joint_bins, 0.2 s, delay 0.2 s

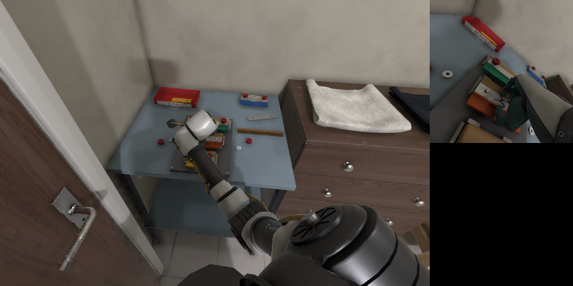R joints 23 14 89 -15 -79 43, 545 -403 31, 7 -7 -99, 70 -71 10, 11, tips 18 27 107, 18 64 108, 6 43 65, -10 41 59, -22 41 53. Torso joints 358. Base. Head -39 44. Camera 70 -56 611, 53 -45 -72, -63 -77 2

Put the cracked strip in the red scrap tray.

128 128 128 128 128 128 0 128 128 128 128 128 128 128 128 128 128 128 128 128 128 128 128 128 128 128 128 128
